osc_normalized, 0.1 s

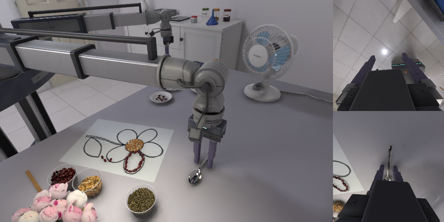R 772 -555 17, -1 -2 -100, 82 -58 0, 26. L 720 251 17, 0 0 -100, 0 -100 0, 80. Camera 676 -898 425, 1 82 -57, 100 -5 -5

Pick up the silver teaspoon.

[0.004, 0.010, 0.006, -0.061, 0.047, 0.000, 0.36, 0.000, 0.000, 0.000, 0.000, 0.000, 0.000, -1.00]
